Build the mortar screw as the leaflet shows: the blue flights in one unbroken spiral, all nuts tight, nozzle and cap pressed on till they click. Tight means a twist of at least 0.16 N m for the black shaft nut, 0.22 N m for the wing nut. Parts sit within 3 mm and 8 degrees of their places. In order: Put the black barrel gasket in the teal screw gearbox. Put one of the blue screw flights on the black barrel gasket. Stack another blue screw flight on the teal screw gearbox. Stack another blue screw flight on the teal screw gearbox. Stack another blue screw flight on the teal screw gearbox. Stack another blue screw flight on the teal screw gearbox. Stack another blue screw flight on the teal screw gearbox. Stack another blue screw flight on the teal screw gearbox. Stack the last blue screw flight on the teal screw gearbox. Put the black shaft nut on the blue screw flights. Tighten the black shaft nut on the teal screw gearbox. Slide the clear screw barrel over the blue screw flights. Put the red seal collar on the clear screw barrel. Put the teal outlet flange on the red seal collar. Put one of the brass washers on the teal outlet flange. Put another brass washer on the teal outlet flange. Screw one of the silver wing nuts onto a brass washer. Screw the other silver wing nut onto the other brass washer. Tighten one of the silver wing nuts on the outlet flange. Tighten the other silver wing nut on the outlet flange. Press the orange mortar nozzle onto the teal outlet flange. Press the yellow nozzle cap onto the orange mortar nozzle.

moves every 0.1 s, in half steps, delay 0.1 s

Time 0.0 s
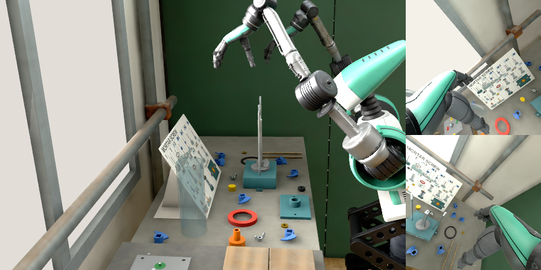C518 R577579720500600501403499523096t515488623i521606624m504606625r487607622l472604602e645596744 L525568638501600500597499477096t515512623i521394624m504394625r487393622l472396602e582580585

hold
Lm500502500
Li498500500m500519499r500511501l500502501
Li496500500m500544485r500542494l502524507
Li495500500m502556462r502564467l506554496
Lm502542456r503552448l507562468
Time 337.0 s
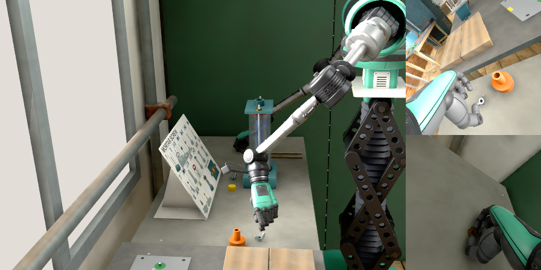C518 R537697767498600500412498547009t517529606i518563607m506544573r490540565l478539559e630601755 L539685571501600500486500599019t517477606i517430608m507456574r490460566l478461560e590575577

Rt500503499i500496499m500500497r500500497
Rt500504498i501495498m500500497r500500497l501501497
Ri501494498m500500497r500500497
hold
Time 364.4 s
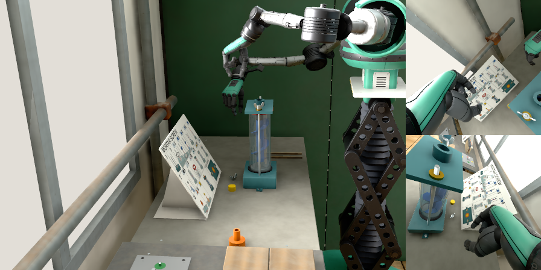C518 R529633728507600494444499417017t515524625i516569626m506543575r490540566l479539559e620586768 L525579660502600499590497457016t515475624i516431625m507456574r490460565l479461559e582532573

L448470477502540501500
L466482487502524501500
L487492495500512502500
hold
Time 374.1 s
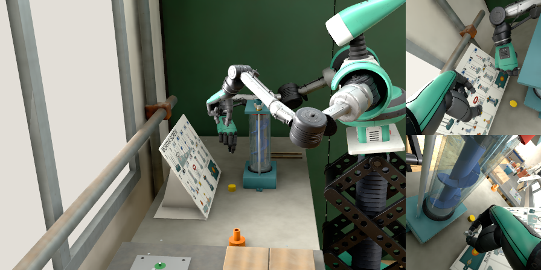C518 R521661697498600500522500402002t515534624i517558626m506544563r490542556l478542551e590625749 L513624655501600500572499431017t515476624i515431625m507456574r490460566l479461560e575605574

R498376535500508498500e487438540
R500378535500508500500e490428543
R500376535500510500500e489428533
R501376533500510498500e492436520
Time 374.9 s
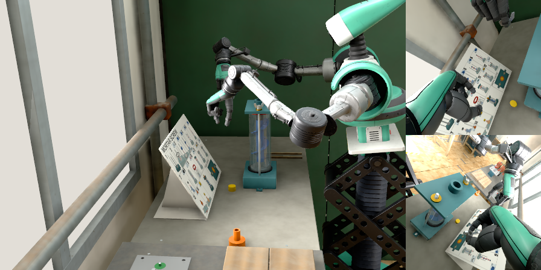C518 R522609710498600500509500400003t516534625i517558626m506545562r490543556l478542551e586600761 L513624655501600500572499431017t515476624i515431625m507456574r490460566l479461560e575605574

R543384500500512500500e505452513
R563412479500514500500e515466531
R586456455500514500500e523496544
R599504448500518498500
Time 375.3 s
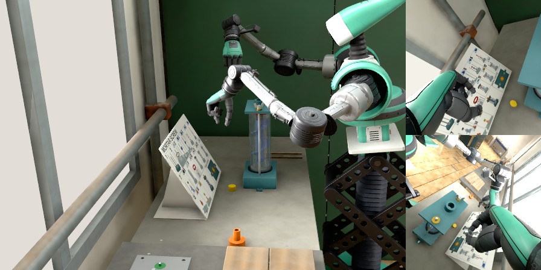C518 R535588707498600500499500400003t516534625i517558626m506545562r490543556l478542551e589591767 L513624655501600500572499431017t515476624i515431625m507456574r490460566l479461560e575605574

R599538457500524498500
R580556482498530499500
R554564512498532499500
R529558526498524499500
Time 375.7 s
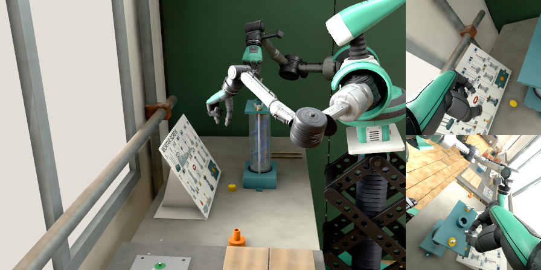C518 R551598702498600499479499402003t516534625i517558626m506545562r490543556l478542551e597601778 L513624655501600500572499431017t515476624i515431625m507456574r490460566l479461560e575605574

R511548520500514498500t504518493i501483494
R502532508
hold
R500504500
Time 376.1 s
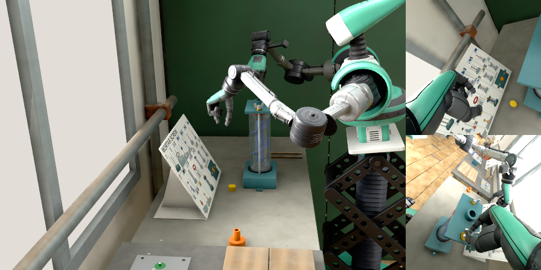C518 R552605705498600499473499404002t518536624i515560626m506545562r490543556l478542551e602605782 L513624655501600500572499431017t515476624i515431625m507456574r490460566l479461560e575605574

Rt500516494i503481493
hold
hold
hold
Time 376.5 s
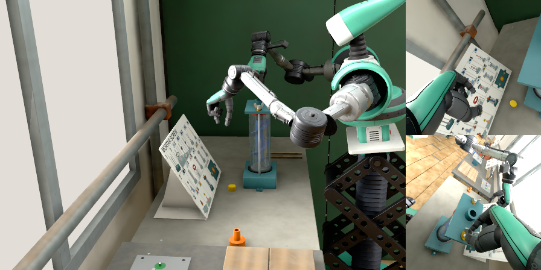C518 R552605705498600499473499404002t518536624i515560626m506545562r490543556l478542551e602605782 L513624655501600500572499431017t515476624i515431625m507456574r490460566l479461560e575605574

R500502498
R498506499
R498508499t499516495
R498508499
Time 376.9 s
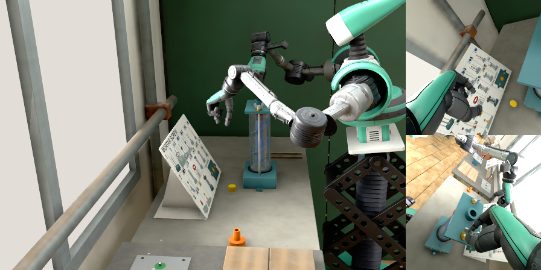C518 R552606705499600499474499404002t518536624i515560626m506545562r490543556l478542551e602605782 L513624655501600500572499431017t515476624i515431625m507456574r490460566l479461560e575605574

R498508500
R500508500
R500508500
R500508500
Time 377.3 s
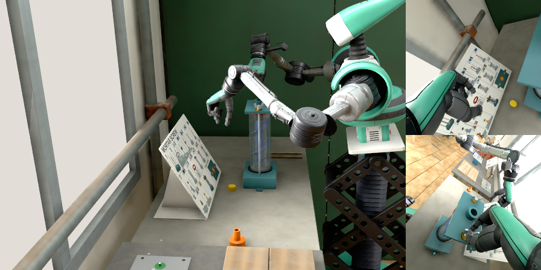C518 R552608705499600499474499404002t517535625i516559626m506545562r490543556l478542551e602607782 L513624655501600500572499431017t515476624i515431625m507456574r490460566l479461560e575605574

R500508500
R500508500
R500510500
R502508500
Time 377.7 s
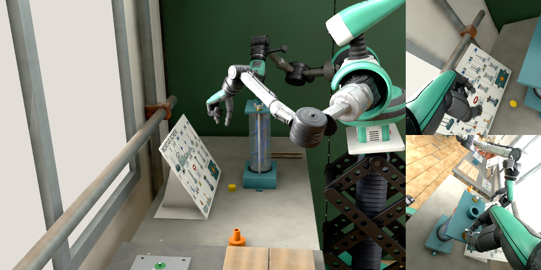C518 R552610705499600499473499404002t517535625i516559626m506545562r490543556l478542551e602607782 L513624655501600500572499431017t515476624i515431625m507456574r490460566l479461560e575605574

R502504500t500517494
R500500500
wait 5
Rt499513496i502487496
Rt500504499i501496499
R502500500t500499500i500501500
R502498500t500499500i500501500
R502496501t500498500i499502500
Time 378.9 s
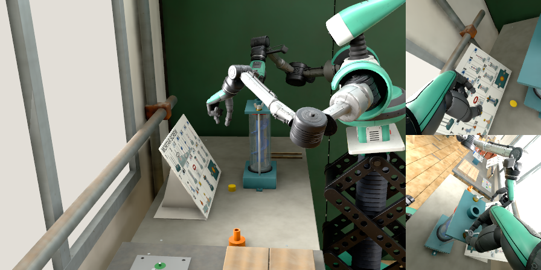C518 R552610705498600499473499404005t516533625i516560626m506545562r490543556l478542551e603608782 L513624655501600500572499431017t515476624i515431625m507456574r490460566l479461560e575605574

R503492503t500498500i499502500
R505490505t500494499i499506499m500500502r500499502l500499501
R503490505t500490500i500512499m500499505r500498504l500498504
R496494509t499490499i500514498m500499508r500497505l501497504
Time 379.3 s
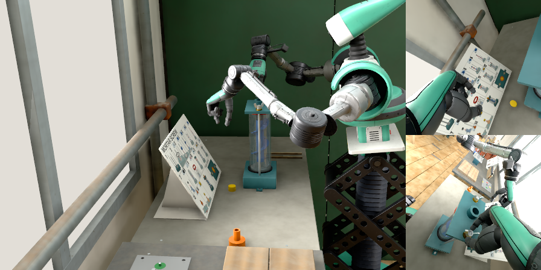C518 R552609706498600499474499404011t516529625i515565626m506545563r490543557l478542551e603607783 L513624655501600500572499431017t515476624i515431625m507456574r490460566l479461560e575605574

R487496513t499493500i500508500m500499505r500498506l501498505
R481498525i500502500m500500506r500500504l501500503
R483498535502502500500m500500505r500500504l500500503
R497500540i500498500l500500503
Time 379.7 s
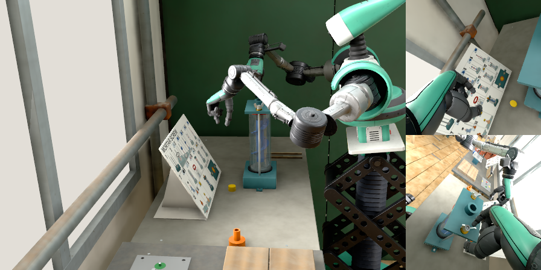C518 R550608709498600499474499404024t515520624i515575625m506543571r490541563l479539557e603607783 L513624655501600500572499431017t515476624i515431625m507456574r490460566l479461560e575605574

R511500540500502500500r500500502l500500502
R528500533500502500500i500496500r500500502l501500502
R539500520500504500500i500494500
R545500500500504500500
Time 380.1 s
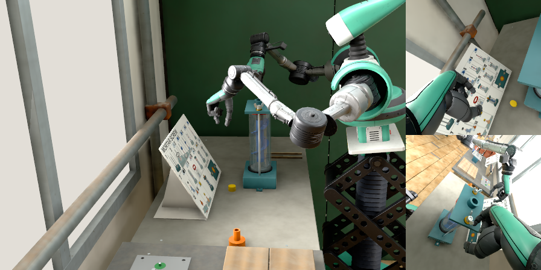C518 R553608716498600500472499404026t515520624i514577626m506543574r490540566l479539559e608607787 L513624655501600500572499431017t515476624i515431625m507456574r490460566l479461560e575605574

R541500482500504498500i501493500
R529498465500504498500i502496499
R512500456500504500500
R492500457502504500500
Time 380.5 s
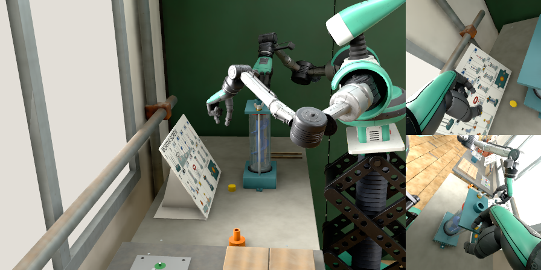C518 R560608712499600499468499405021t515520624i515568625m506543574r490540566l479539560e611608789 L513623656501600499572499431017t515476624i515431625m507456574r490460566l479461560e575605574

R477502464502506500500i500504501
R466500479500508500500i499506501
R460502495498508500500i499507501
R462500515500508500500i499507501
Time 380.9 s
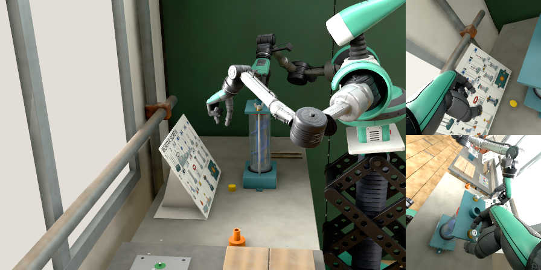C518 R555608706499600500464500407021t515520624i516569625m506543574r490540566l479539560e605607785 L513624655501600499572499431017t515476624i515431625m507456574r490460566l479461560e575605574

R472500529500508500500
R489500540500510502500i499504500
R504500542500512502500i499500500
R523498536500512500500i499498500
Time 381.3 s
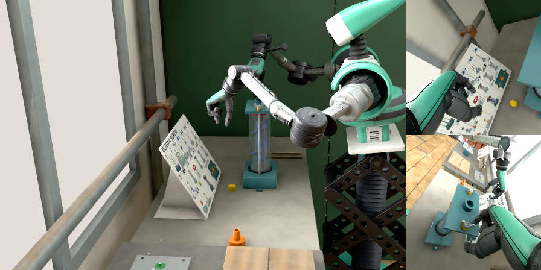C518 R550608712499600500458499409026t515520624i515578626m506543574r490540566l479539560e606607786 L513624655501600500572499431017t515476624i515431625m507456574r490460566l479461560e575605574

R538500524500510500500i499495500
R545500506500510500500i500493500e533494525
R545500490500512500500i501492499
R536500471500512498500i502491499
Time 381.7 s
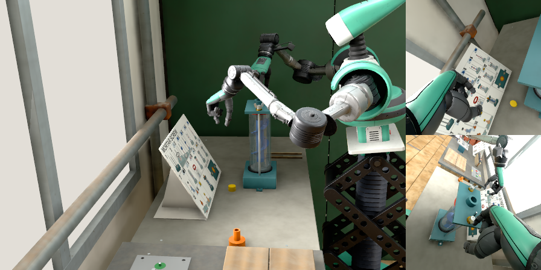C518 R557609716498600500451499413026t515520624i513578626m506543574r490540566l479539560e613607791 L513624655501600500572499431017t515476624i515431625m507456574r490460566l479461560e575605574

R525500459500512498500i502492499
R506500454500512500500
R486500456500514500500
R470500470500514500500i500503501
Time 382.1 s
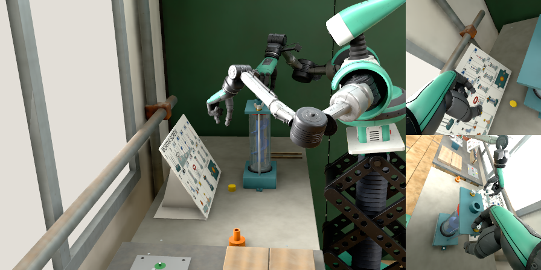C518 R561608708499600499443499418021t515520624i515567624m506543574r490540566l479539560e612606790 L513623655501600499572499431017t515476624i515431625m507456574r490460566l479461560e575605574

R462500486500514500500i500505501
R462500505500516500500i499506501
R468500522500518500500i499507501
R481500535500518502500i499507501
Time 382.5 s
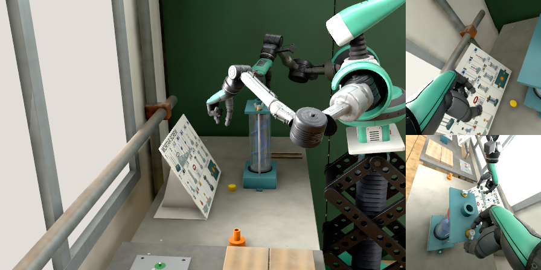C518 R553609707499600499433499425022t515520624i516571625m506543574r490540566l479539560e607605787 L513624655501600500572499431017t515476624i515431625m507456574r490460566l479461560e575605574

R497500540500518502500i499505500
R517500537500518500500
R533500527500518500500
R543500510502520500500i499496500
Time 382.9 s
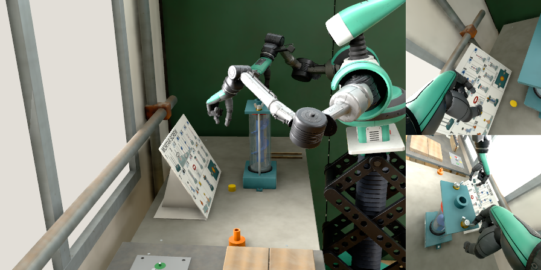C518 R555609713499600499424498434027t515520624i515580626m506543574r490540566l479539560e613605792 L513624655501600500572499431017t515476624i515431625m507456574r490460566l479461560e575605574

R546500494502520500500i500494500
R540500476500520500500i500492500
R530500462500520500500i501491499
R513500452500520500500i502491499
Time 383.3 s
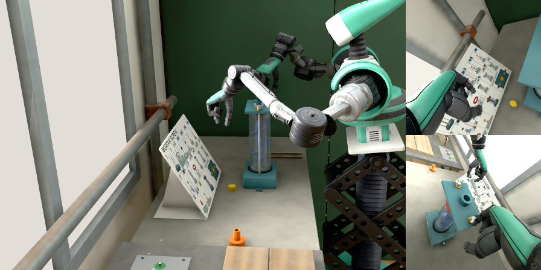C518 R562609711498600499416498445026t515520624i513577626m506543574r490540566l479539560e615604793 L513624655501600499572499431017t515476624i515431625m507456574r490460566l479461560e575605574

R495500450500520498500i502493499
R476500458500520498500
R463500474502522500500
R460502495502524500500i500503501
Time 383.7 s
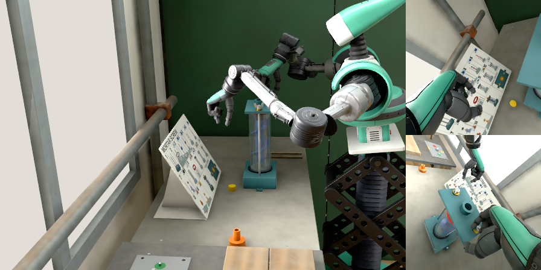C518 R560609703499600499409499458020t515520624i516567624m506543574r490540566l479539560e606602787 L513623655501600499572499431017t515476624i515431625m507456574r490460566l479461560e575605574

R463502511500524500500i500505501
R475500526500524500500i499507501
R490500535500524502500i499507501
R509500537500526502500i498507501e519492518
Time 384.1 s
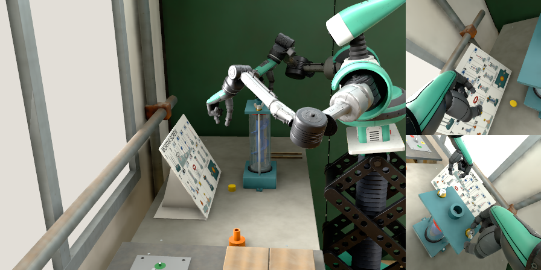C518 R554609705500600500403499474021t515520624i516570625m506543574r490540566l479539560e603600784 L513624655501600500572499431017t515476624i515431625m507456574r490460566l479461560e575605574

R526500531500528500500i499505501e519488518
R537500516500528500500i499501500e508486508
R543498498500528500500e496476499
R540500478502528500500i499496499e478464485
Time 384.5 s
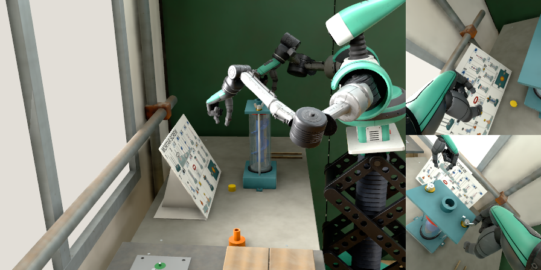C518 R560609710498600499400498496027t515520624i515580626m506543574r490540566l479539560e606597787 L513624655501600500572499431017t515476624i515431625m507456574r490460566l479461560e575605574

R532500462502528500500i500494499e464452467
R515500451500528500500i501492499e456448453
R500498449500528500500i502491499e458444450
R488498458500522498500e467454454
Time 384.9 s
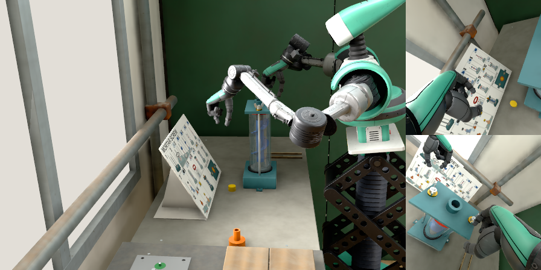C518 R564609702498600500402498517025t515520624i514576625m506543574r490540566l479539560e598587779 L513624656501600499572499431017t515476624i515431625m507456574r490460566l479461560e575605574

R485496469500516498500i502493500e478466466
R491488486e495468487
R498478499500502500500t500502500i500499501e509460502
R491480512t500505500e519460512
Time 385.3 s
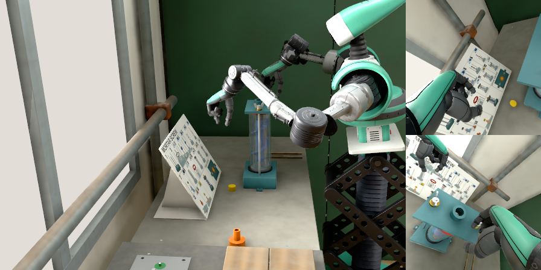C518 R562608698499600500403499524021t515520624i516569625m506543574r490540566l479539560e595581775 L513624655501600500572499431017t515476624i515431625m507456574r490460566l479461560e575605574

R477488518t500502500i500501500e522466515
R468494522t500505499i500495499m500500499r500500499l500500499e522472517
R468496522t500502500i499500500m499500500r500500499l500500499e522478515
R468496520t500504499i500496499e515488511
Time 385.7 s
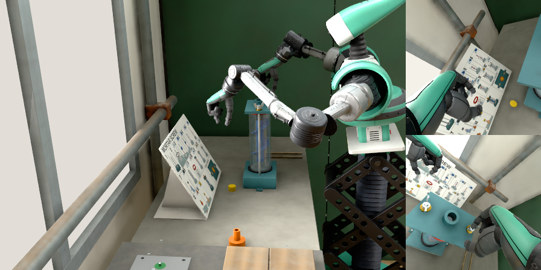C518 R557606701499600500403499524016t515525624i515567625m506543574r490540566l479539559e599574778 L513623655501600500572499431017t515476624i515431625m507456574r490460566l479461560e575605574

R470494519t501509498i501493498m500500498r500500498l500500498e510496510
R480496513t500499500i500501500m500500501r500500501l500500501
Rr500500501l500500501
R500500500
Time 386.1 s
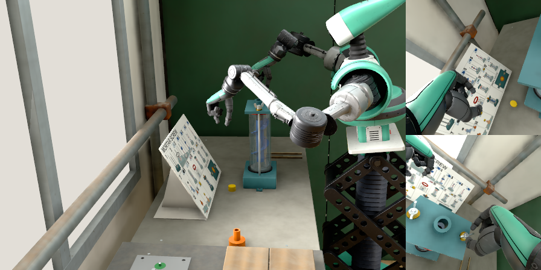C518 R552605705499600500403499524010t516529623i516565624m506543573r490540565l479539559e602572780 L513623655501600500572499431017t515476624i515431625m507456574r490460566l479461560e575605574

Rt500498501
R500500500
R500506500500490500500
R500514500500480500500
R500522502500478500500
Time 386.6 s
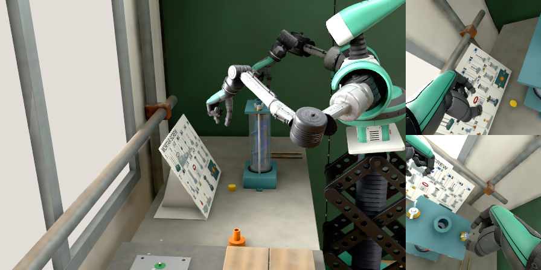C518 R552605705499600500402499522016t515525625i515568625m506543575r490540566l479539560e602573780 L513624655501600500572499431017t515476624i515431625m507456574r490460566l479461560e575605574

R500528500500480500500t500503500i500499501
R500526500t500504499i500499500m500500499
R500518500t501512497i501491498m500500498r500500498l500500499
R502508500t500503499i500497499m500501500r499500500l501500500
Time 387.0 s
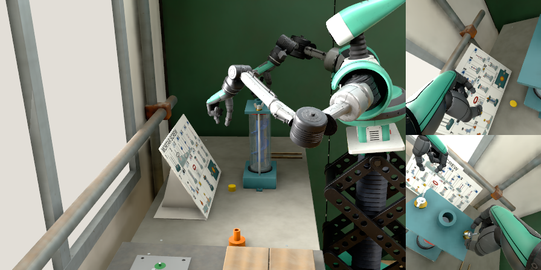C518 R552610705499600500400499509013t515527624i515567626m506543574r490540566l479539560e604577783 L513624655501600500572499431017t515476624i515431625m507456574r490460566l479461560e575605574

Rt500507498i500493498m500500499r500500499l500500499
R500500500t501511497i501490497m500500497r500500497l501500497
Rt501509498i501491498
Rt501514496i502487496m500500497r500500497
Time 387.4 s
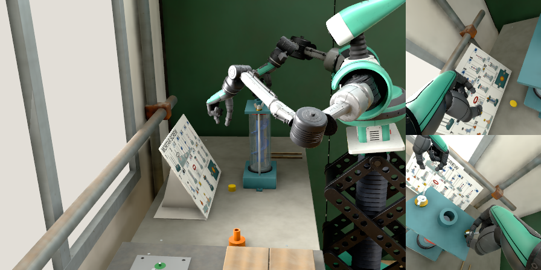C518 R552611705499600500400499509004t515534623i516560623m506543572r490540564l479539558e604578784 L513624655501600500572499431017t515476624i515431625m507456574r490460566l479461560e575605574

Rt502517494i503486495m500500497r500500497l501500498
Rt502519493i503484494m500500497l500500498
Rm500500497r500500497l500500498
Rm500500497r500501497l500500498
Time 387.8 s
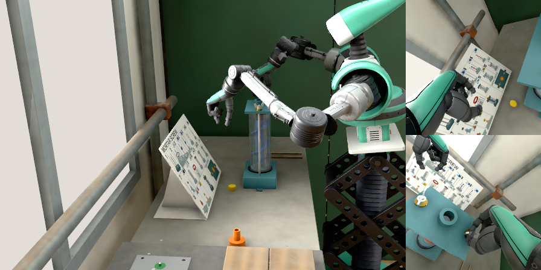C518 R552611705499600500400499509002t515534623i517559624m506543568r490540560l479539555e604578784 L513624655501600500572499431017t515476624i515431625m507456574r490460566l479461560e575605574

Rm500500497l500501498
Rm500500497r500501498
R500500500500508500500
R500500500500520500500m500501498r500501498l500501499
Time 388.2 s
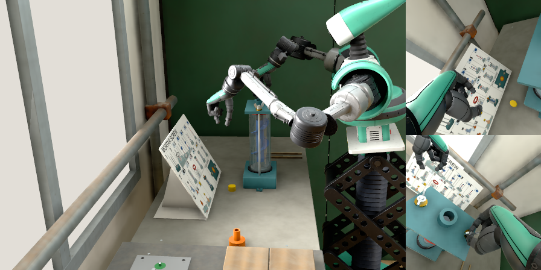C518 R552611705499600500400499510002t515534623i517559624m506544564r490541558l479540552e604578784 L513624655501600500572499431017t515476624i515431625m507456574r490460566l479461560e575605574

R500500500500534500500
R500500498500544500500e476478467
R498500500500548500500t505519493m500501500r499502499l500501499e481460463 Le500504500
R498500500500548500500e489446463
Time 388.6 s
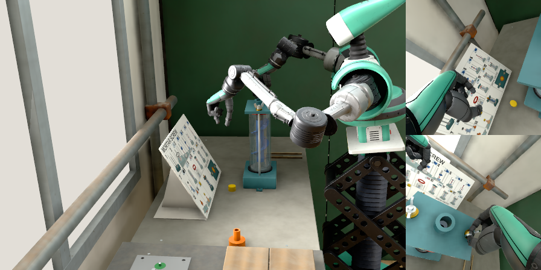C518 R552612704499600499406499534002t512535623i517559624m506545563r490542556l478541552e600575780 L513624655501600499572499431017t515476624i515431625m507456574r490460566l479461560e575605574

R500500500500550500500e494436458
R500500502502550500500e495438454
R500500502502550500500t507515495i501488496e497442453
R500500502500548500500t508517494i501486495e503442452
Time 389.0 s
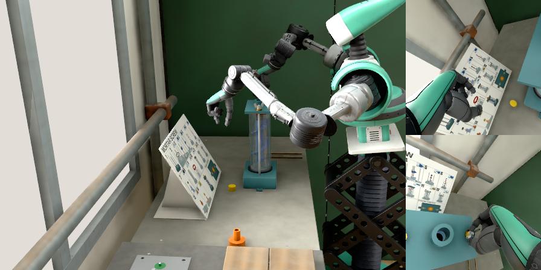C518 R552612704499600500423499564002t513535623i518558624m506545563r490543556l478542551e599563771 L513624655501600500572499431017t515476624i515431625m507456574r490460566l479461560e575605574

R500500502500548500500t508519493i501485494e505444450
R500500502500550500500t508518494e506448447
R502500501502550500500t509517494i501486495e508452447
R502500501500550500500e510456446
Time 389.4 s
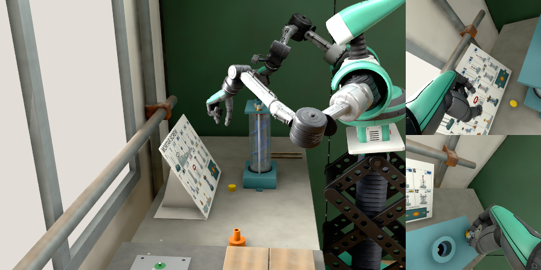C518 R552612705498600500454499589003t512534623i517559624m506545563r490543556l478542551e600550758 L513624655501600499572499431017t515476624i515431625m507456574r490460566l479461560e575605574

R502500500500548498500t510517494i501488495e507466449
R500498500500548500500t510516495i502488496
R500500500500550500500t510517495i502487496e493492463
R500500500500550500500e499488459
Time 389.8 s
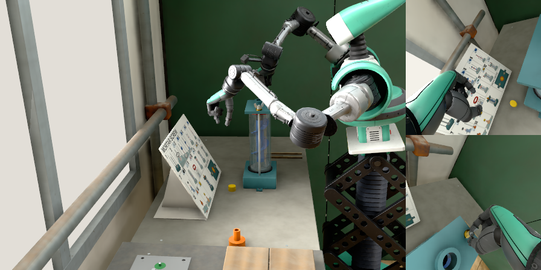C518 R552612705499600500483500599003t512534623i516559624m506545563r490543556l478542551e600545751 L513624655501600499572499431017t515476624i515431625m507456574r490460566l479461560e575605574

R500500500500550500500t511517495
R500500500500550500500t512516495i501488496e493500469
R500500500500550498500t511513496i500490496e498494466
R502500500500548498500t511511497i500492497
